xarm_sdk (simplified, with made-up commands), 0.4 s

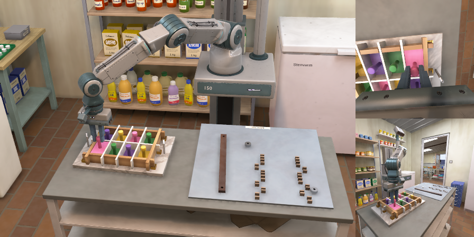R 581 -439 95, 0 0 -100, -5 -100 0, 18. Base. Camera 1835 69 1009, -83 -14 -54, -14 99 -3
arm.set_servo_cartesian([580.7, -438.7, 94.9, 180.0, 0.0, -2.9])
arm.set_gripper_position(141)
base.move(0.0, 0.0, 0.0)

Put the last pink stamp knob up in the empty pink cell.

arm.set_servo_cartesian([580.8, -438.7, 84.4, 180.0, 0.0, -2.9])
arm.set_gripper_position(1)
